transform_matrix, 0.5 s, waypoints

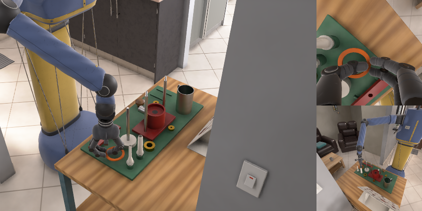R 817 -507 903, -3 -2 -100, -78 -63 3, 2, tips 0 -14 159, 15 10 160, -15 10 160. Base. Camera 1561 -1261 2030, -42 65 -63, 82 58 5
matrix: 0.628 -0.778 -0.025 0.817 -0.778 -0.628 -0.022 -0.507 0.001 0.033 -0.999 0.903; gripper: 0.002; thumb: 0.000 -0.014 0.159; index: 0.015 0.010 0.160; middle: -0.015 0.010 0.160
base: 0.000 0.000 0.000

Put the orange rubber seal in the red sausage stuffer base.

matrix: 0.336 -0.942 -0.022 0.725 -0.942 -0.336 -0.010 -0.472 0.002 0.024 -1.000 1.010; gripper: 0.000; thumb: 0.000 -0.011 0.157; index: 0.015 0.007 0.159; middle: -0.015 0.007 0.159
